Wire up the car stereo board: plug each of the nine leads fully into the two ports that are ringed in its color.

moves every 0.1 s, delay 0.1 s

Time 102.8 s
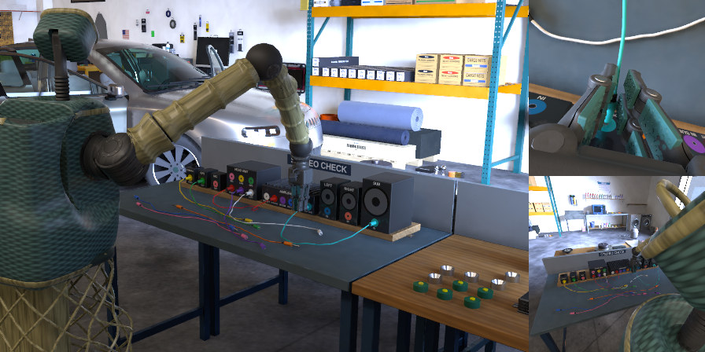C513 R537666829500600501427500568011e502530746

R505500506
R504500506
R506500507
R508500509
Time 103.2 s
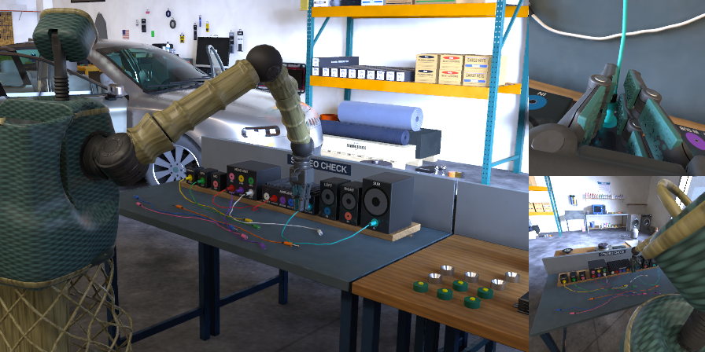C513 R538666830500600500427500568011e502531747

R509500510
R511500512
R501502502500500500500
R501501502502500498500
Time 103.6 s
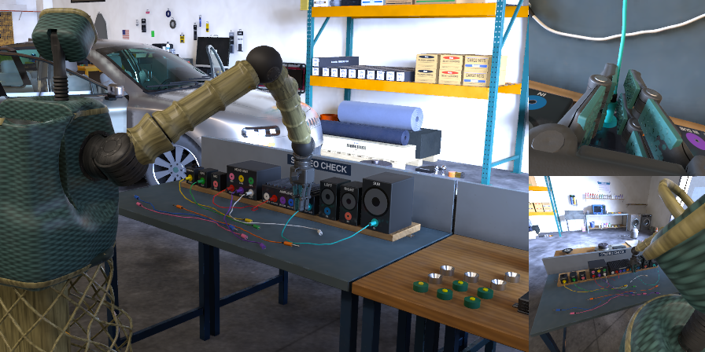C513 R538666830498600498427500568012e502532747

hold
hold
hold
R502500503
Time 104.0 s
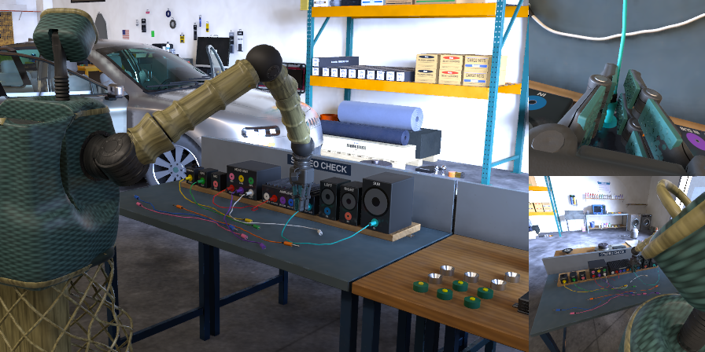C513 R538666830499600499427500568012e502531747

hold
R501500502
R499500500502500498500
hold
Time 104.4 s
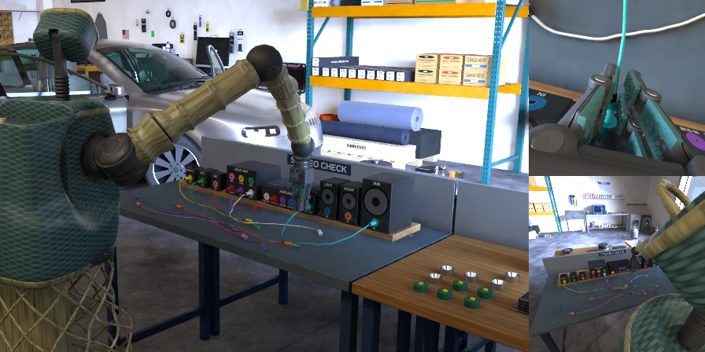C513 R538666830499600500427500568012e502531747

hold
R499499500500500500518
hold
hold
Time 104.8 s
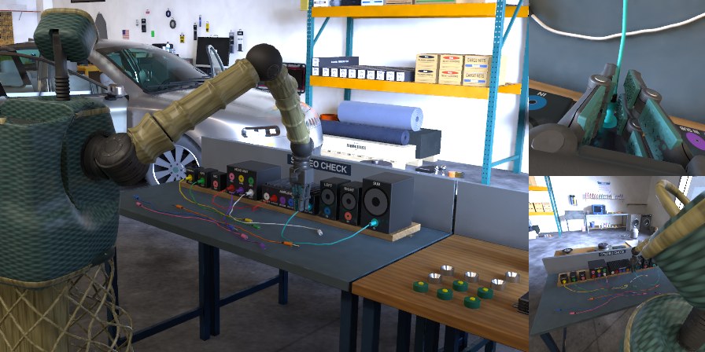C513 R538666830500600500427500568015e501530747

hold
R499499500
R497496500
R494491500500501500500
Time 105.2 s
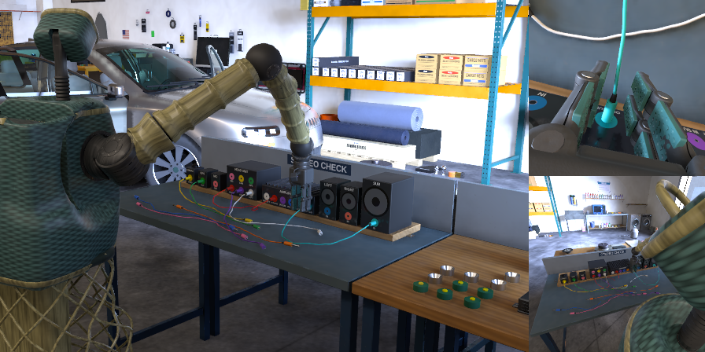C513 R538666830500600500427500568030e501530746

R490483499500505500500
R486477497500510499500
R484474497500514499500e483476496
R482474498500517500500
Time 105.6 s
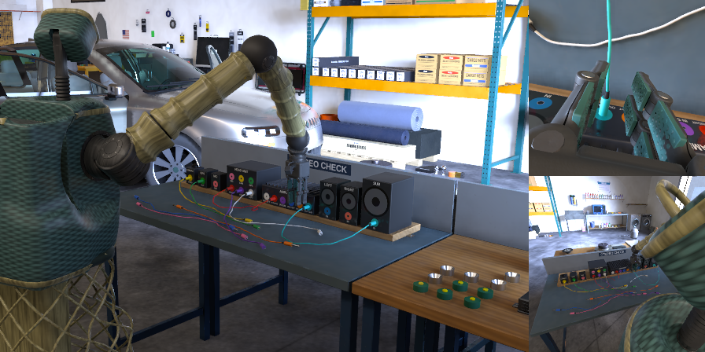C513 R533658829501600501435500576030e497523745

R480476498499519501500
R478478499499519501500
R475482501500519500500
R472485501500519500500
